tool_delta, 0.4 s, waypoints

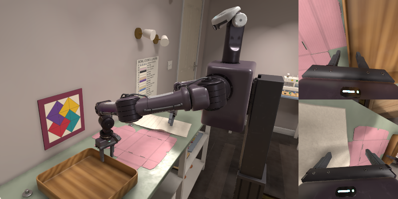R 179 626 1330, -23 83 -51, -23 -55 -80, 110. L -203 648 926, -1 100 0, -70 -1 -71, 50. Base. Camera 1517, 1 32 95, 100 -4 0

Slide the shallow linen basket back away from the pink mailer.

R494523473509506483440 L506501501501500478450 B500500500
